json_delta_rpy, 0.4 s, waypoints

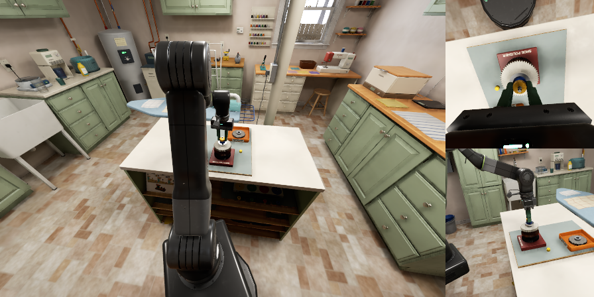R 512 -251 164, 0 0 -100, 54 84 0, 28. Camera -90 -30 669, 70 -26 -67, -35 -94 0

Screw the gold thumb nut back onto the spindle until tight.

{"arm": {"position": {"x": 0.3, "y": 0.4, "z": -0.8}, "rotation": {"roll": 0.0, "pitch": 0.1, "yaw": -51.7}, "grip": 0.00}}
